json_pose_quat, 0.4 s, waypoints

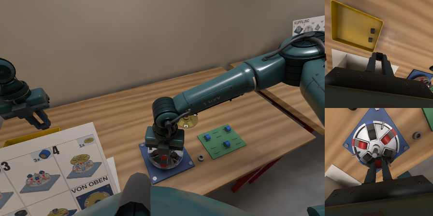R 360 -53 85, -1 0 -100, -25 -97 0, 17. L 481 342 168, 1 0 -100, 34 -94 0, 17. Base. Head -8 45. Camera 110 -11 565, 70 -10 -71, -14 -99 0
{"right": {"position": [0.360, -0.053, 0.085], "rotation": [0.001, -0.992, 0.127, 0.003], "gripper": 0.017}, "left": {"position": [0.481, 0.342, 0.168], "rotation": [0.001, -0.985, -0.170, -0.006], "gripper": 0.017}, "base": [0.000, 0.000, 0.000], "head": [-0.136, 0.789]}

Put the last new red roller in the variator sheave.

{"right": {"gripper": 0.000}, "left": {"position": [0.465, 0.429, 0.120], "rotation": [0.002, -0.975, -0.222, -0.006], "gripper": 0.000}}
